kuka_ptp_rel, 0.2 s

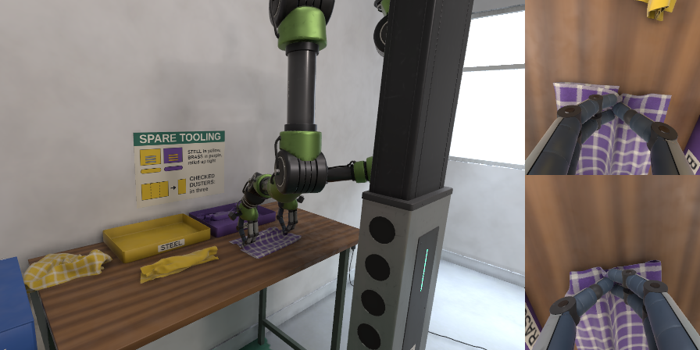R joints -26 -15 92 -24 -42 -141, 390 -106 871, 0 0 -100, -100 0 0, 0, tips 0 -7 145, 12 3 146, -12 4 147. L joints -27 -14 91 -25 -43 -140, 390 100 871, 0 0 -100, 100 0 0, 0, tips 0 9 144, 12 -3 145, -12 -3 145. Torso joints 839. Base. Camera -430 777 1344, 73 -66 -21, -66 -75 4

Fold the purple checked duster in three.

R: PTP_REL {A1 0.08, A2 -0.21, A3 1.47, A4 0.59, A5 -1.13, A6 -0.84}
L: PTP_REL {A1 -0.11, A2 -0.35, A3 1.64, A4 0.48, A5 -1.22, A6 -0.63}
